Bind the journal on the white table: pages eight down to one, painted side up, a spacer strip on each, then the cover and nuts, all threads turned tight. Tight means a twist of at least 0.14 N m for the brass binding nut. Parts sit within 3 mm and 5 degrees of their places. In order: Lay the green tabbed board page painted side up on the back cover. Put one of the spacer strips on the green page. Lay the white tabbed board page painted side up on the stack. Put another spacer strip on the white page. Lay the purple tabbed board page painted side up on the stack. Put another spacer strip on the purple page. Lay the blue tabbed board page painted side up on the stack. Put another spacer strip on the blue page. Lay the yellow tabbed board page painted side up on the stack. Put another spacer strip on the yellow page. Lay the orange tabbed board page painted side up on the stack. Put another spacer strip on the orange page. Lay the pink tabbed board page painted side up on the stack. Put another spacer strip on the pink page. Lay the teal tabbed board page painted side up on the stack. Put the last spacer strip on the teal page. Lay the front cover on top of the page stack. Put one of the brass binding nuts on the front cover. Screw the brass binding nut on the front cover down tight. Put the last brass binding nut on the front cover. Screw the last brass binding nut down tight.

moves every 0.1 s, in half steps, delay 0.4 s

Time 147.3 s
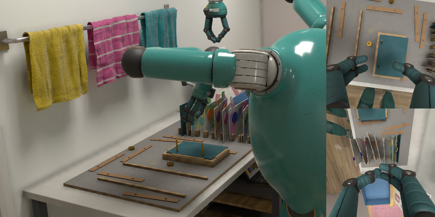C515 R548569733499600501415499553000t500492642i512507644m488507644e622525724 L521623658468594512537501593063t500539640i512460643m488460643e480563610

R488610505503500505500e493544517 L574544531484432506500e577520580
R491596504503500505500e492540512 L573544529483434508500
R491572502e493530509 L568540525485440510500
R493542502501500502500 L556532522486450513500e569514549
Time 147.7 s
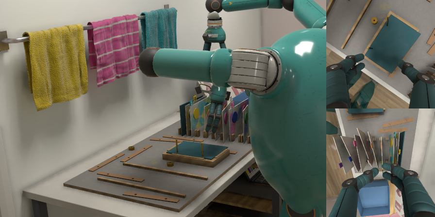C515 R546591734496600503415495553008t500487645i512512646m488512646e623531727 L536631662473596489495510599073t500546646i512456646m488456646e490564626

R498522501 L541526516489464509500e554500536
L524514511494478507500
L511506505499490504500
L504502501500496500500
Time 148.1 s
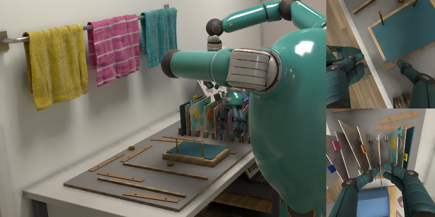C515 R543612735493600504416492553009t500487645i512513646m488513646e621540730 L552640668479591465448520583074t500546646i512455647m488455647e507571641

hold
hold
hold
R506500508 L501508498
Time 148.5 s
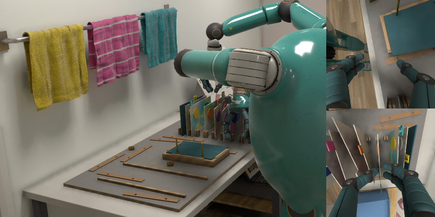C515 R543615735493600505416491553009t500487645i512513646m488513646e621541730 L558644670482588455432522570073t500546646i512455647m488455647e516571647

R513502520 L501516496
R525504538 L500526492
R533504551 L498532491
R538506558 L496532491
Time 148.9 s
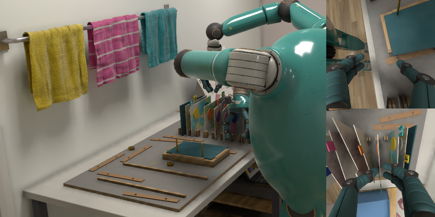C515 R543615736493600505416491553009t500487645i512513646m488513646e621541730 L558644670483588456432522570073t500546646i512455647m488455647e516572647

R539506561 L496526493
R533512551 L495520495
R523518538 L494516498
R513526520 L494510498
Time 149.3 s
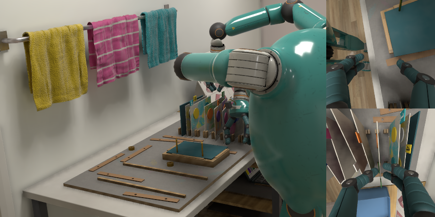C515 R549615744493600505416491553009t500487645i512513646m488513646e627543732 L558650668483588455432522570073t500546646i512455647m488455647e516575646

R504530507 L498506499
R500532500
R498530499e494506500
R500522500 Lt500501500
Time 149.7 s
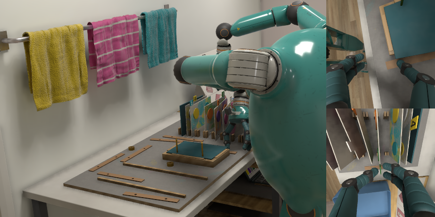C515 R555618754493600504416491553009t500487645i512513646m488513646e631546733 L557654667483588455432522570073t500546646i512455647m488455647e515577646

R500512500
R500506500
hold
hold
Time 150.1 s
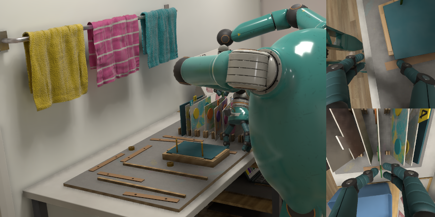C515 R555624754493600504416492553009t500487645i512513646m488513646e630548734 L557654667482588456432522570073t500546646i512455647m488455647e515577646

hold
L505502497
L512502495t500501500
L522502489
L531502486
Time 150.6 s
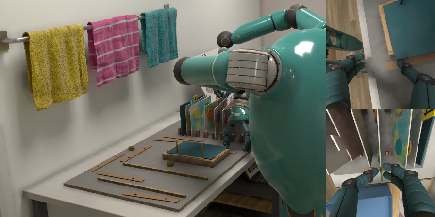C515 R555626755493600505416491553009t500487645i512513646m488513646e629548734 L557654667482588456432522570074t500546646i512455647m488455647e515577646

L536502483
L538502482
L540502482t500498500
L540502484
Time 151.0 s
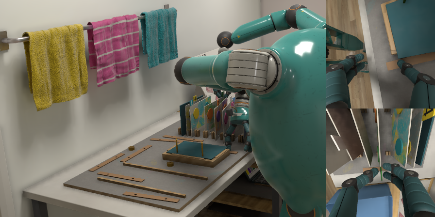C515 R555626755493600505416491553009t500487645i512513646m488513646e629548734 L559654666482588456432521570075t500547645i512455647m488455647e516577646

L538500484t500497500
L533496484t500496500
L524488490
L510482494t500499500
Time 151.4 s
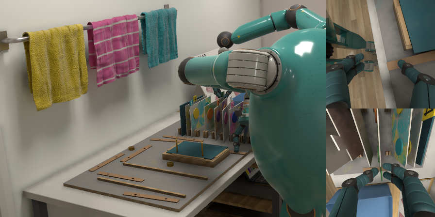C515 R555626755493600505416491553009t500487645i512513646m488513646e629548734 L568654662482588456432521570076t500548645i512455647m488455647e521579648

L502488499500500500500
L500496500t500501500
hold
hold
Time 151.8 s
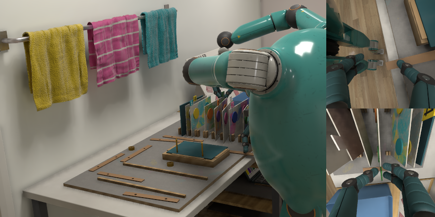C515 R555626755493600505416491553009t500487645i512513646m488513646e629548734 L574653660482588456432522570073t500545645i512455647m488455647e523579649

Rt500504500i500496500m500496500 Lt500494493i500508490m500508490
Lt500489488i500512485m500512485
Ri500496500m500496500 Lt500488485i500512485m500512485
Rt500504500i500496500m500496500 Lt500490489i500510491m500510491
Rt500504500i500496500m500496500 Lt500493494i500510496m500510496
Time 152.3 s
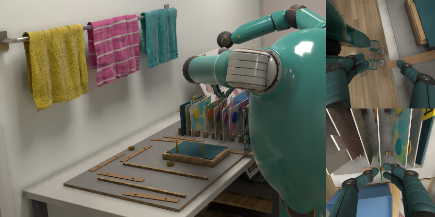C515 R555626755493600505416491553009t500487645i512513646m488513646e629548734 L574652659482588456432522570073t500546645i512455647m488455647e523578649

Rt500504500i500500501m500501500 Lt500496498i500510499m500510499
Rt500504498i500497498m500497498 Lt500497500i500505500m500505500
Rt500513493i500489495m500489495 Lt500496500i500504500m500504500
Rt500520487i500482490m500481491 Lt500496500i500499500m500499500
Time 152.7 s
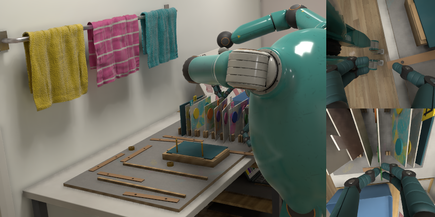C515 R555626755493600505416491553001t500491645i512509647m488509647e629548734 L574652660482588456432522570044t500532630i512470631m488470631e523578649

Rt500522486i500481490m500481490 Lt500493499i500502499m500502499
Rm500481491 Lt500498500i500501500m500501500
Lt500498499i500503499m500503499
Rt500521488 Lt500494497i500507498m500507498
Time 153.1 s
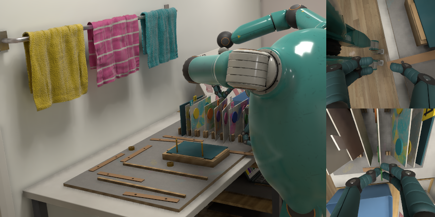C515 R555626755493600505416491553000t500493645i512508646m488508646e629548734 L574652659482588456432522570032t500527629i512478630m488478630e523578649

Lt500499500i500501500m500501500
R500496500 L496488499501502498500t500495499i500503499m500503499
R500486500 L490464499502506499500t500502502i500497501m500497501
R500468500 L467450499508522494500i500497501m500497501
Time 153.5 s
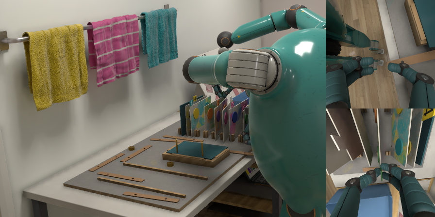C515 R555626755493600505416491553000t500494644i512507646m488507646e629548734 L574652659482588456432522570027t500523629i512479630m488479630e523578649

R500448500 L433452494514544487500
R500426500 L407458490516560486500t500502501
R499404498 L396462492518566488500
R499392496499502502500 L394464491517568492500
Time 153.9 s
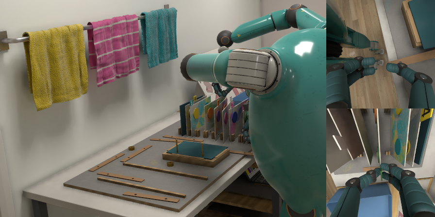C515 R555624755493600505416491553000t500494644i512507646m488507646e630548734 L573647660482589458435521573022t500520628i512481629m488481629e521575649

R500392494498504501500e504454485 L394464491516570496500
R500404485491512504500e504460487 L396464492514572502500
R499424466483522508500e511472491 L396466492515570506500
R502448449473534509500e522486496 L404468494512564510500
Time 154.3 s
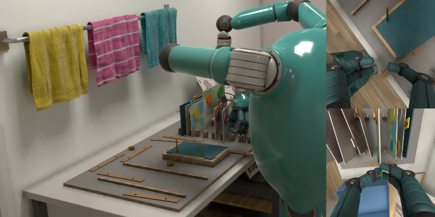C515 R555607754492600505416491553000t500494644i512507646m488507646e631542732 L552638659476595480475514596026t500522630i512479630m488479630e504564639

R501468432464546511500e532494498 L416470495511556511500
R501486421456552510500e537502502 L437480495507542510500
R501490415452554509500e543504502 L457486496504528507500
R501496415449554504500 L478492498503516505500
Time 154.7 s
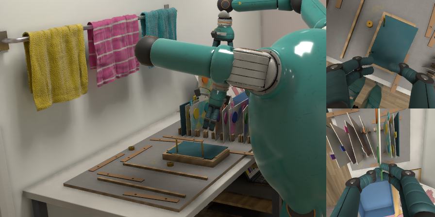C515 R555588749488599497423493564000t500494644i512507646m488507646e633534730 L529630658470595507527502596026t500522630i512479630m488479630e487555620

R501510415446554499500
R501528415445552497500
R502546413443548494500
R502560413440546491500
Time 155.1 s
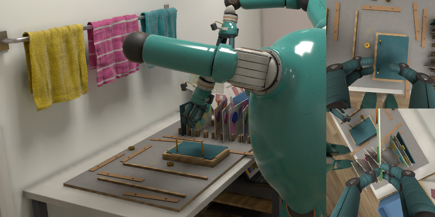C515 R555584729474592469457518589000t500494644i512507646m488507646e643533730 L516626657467592521553500585026t500522630i512479630m488479630e479549602

R502568413439542487500e520538510
R501574415440538485500
R501578415438536483500
R500580427449528483500
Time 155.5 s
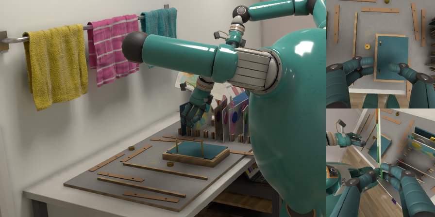C515 R555591712464578448487551585000t500494644i512507646m488506646e649538731 L516626657467592521553500584026t500522630i512479630m488479630e479549602

R498586449466516488500
R492576462483508495500
R483556464494504498500e469532506
R477534462e465516505
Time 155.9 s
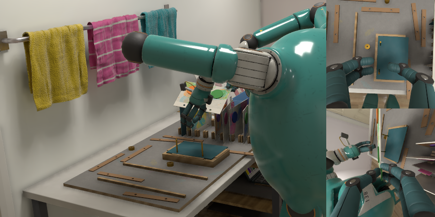C515 R555606693455555430517582554000t500494644i512507646m488506646e652548734 L516626657467592521553500585026t500522630i512479630m488479630e479549602

R479524465e468512503
R485518473e474512503 L500502500
R488508484e485506500
R494506492e492504500
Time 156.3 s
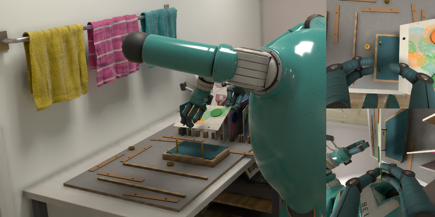C515 R552620684453549426523587543000t500494644i512507646m488506646e648559736 L516626657467592521553500585026t500522630i512479630m488479630e479549602

Re496500499
hold
hold
hold
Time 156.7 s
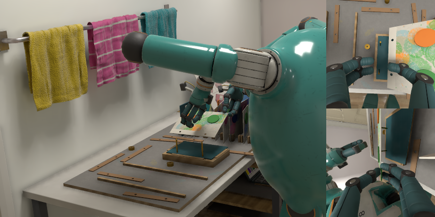C515 R549623679453549426523587543000t500494644i512507646m488506646e642561736 L516626657467592521553500585026t500522630i512479630m488479630e479549602

hold
R498500493499500502500
R496502486
R490506476499500504500
R488508470499500504500
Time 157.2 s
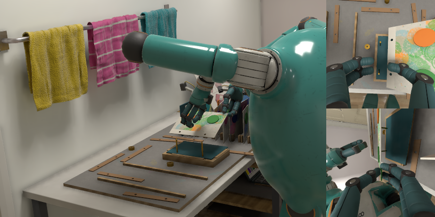C515 R549624679453549426523587543000t500494644i512507646m488506646e642561736 L516626657467592521553500585026t500522630i512479630m488479630e479549602

R489508472
R491506481499500502500
R493508490
R497510495
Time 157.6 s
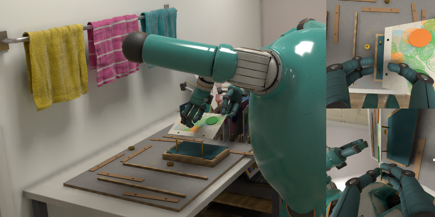C515 R547625675452548426521588543000t500494644i512507646m488506646e640562736 L516626657467592521553500585026t500522630i512479630m488479630e479549602

R500512500
R500512500
R500514500
R499514498
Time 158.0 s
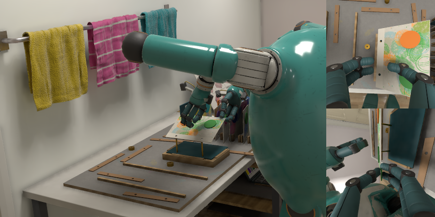C515 R545626671452547426521588542000t500493644i512507646m488506646e637565736 L516626657467592521553500585026t500522630i512479630m488479630e479549602

R499512498
R500508500
R501506502
hold
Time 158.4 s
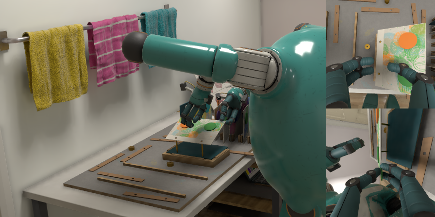C515 R545629671452547426521588542000t500494644i512507646m488506646e637567736 L516626657467592521553500585026t500522630i512479630m488479630e479549602

R500500500
hold
hold
R500502500508500494500t500516491i500486493m500487494 L487506509501490496500
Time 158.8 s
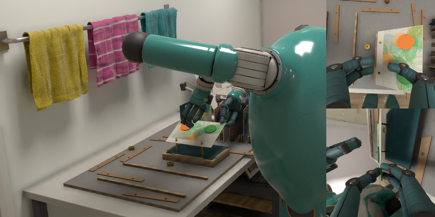C515 R545631671452547426521588542000t500494644i512507646m488506646e636568736 L516626657467592521553500585026t500522630i512479630m488479630e479549602

R499506498518500486500t500506497i500495498m500495498 L470514519503476488500
R495514495530500481500t500499500i500501500m500501500 L446524530507458481500
R496522493535500479500t500498500i500502500m500502500 L424532543511440476500
R499528498533500480500t500497500i500503500m500503500 L411538552510428474500
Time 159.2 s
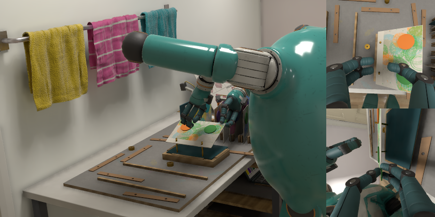C515 R545631671452548426521588543000t500493644i512507646m488506646e636568736 L516626658467592521553500585026t500522630i512479630m488479630e479549602

R502534501528500483500t500496500i500503500m500504500 L406542555510422474500
R503536503523500484500t500486500i500513500m500513500 L405542556507422475500
R501536502520500487500t500486501i500513500m500513500 L403540556505420476500
R501534502517500490500i500510500 L403538556502420478500
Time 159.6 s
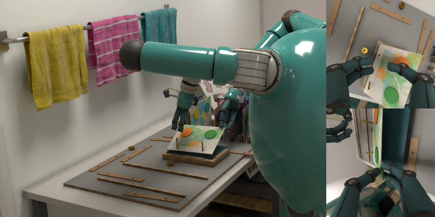C515 R545635670460568439532573561001t500491645i512510647m488508646e625553734 L503632665475596515518489598026t500522630i512479630m488479630e477554598

R503530503515500492500 L406538553499424481500
R503520503510500494500 L418534550498432485500
R503512503505500495500 L427528544497440489500
R505506505 L448520531498456493500
